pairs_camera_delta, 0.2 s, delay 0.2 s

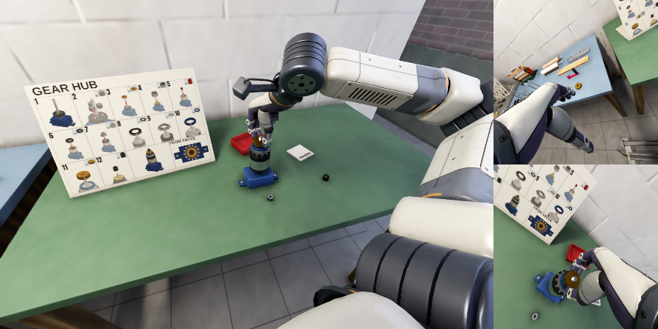R 36 -69 520, 1 76 65, -41 -59 69, 32, tips 15 23 124, 24 69 125, 7 69 125, -10 41 57, -22 42 51. L -596 226 49, 0 76 65, 58 53 -62, 96, tips 15 12 123, 21 -106 124, 4 -106 125, -13 -107 122, -28 -104 102. Base. Head -36 41. Camera 1293, 0 -76 -65

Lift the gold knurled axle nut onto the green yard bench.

R: position x=+0 y=+0 z=+0 rotation rx=-0.4 ry=-36.9 rz=-31.8 grip=-15 thumb thumb_x=-1 thumb_y=+13 thumb_z=-3 index index_x=-1 index_y=-7 index_z=-2 middle middle_x=+0 middle_y=-7 middle_z=-2 ring ring_x=+0 ring_y=+1 ring_z=-1 little little_x=+0 little_y=+0 little_z=+0 | L: position x=+0 y=+0 z=+0 | base forward=+0 left=+0 turn_left=+0.0
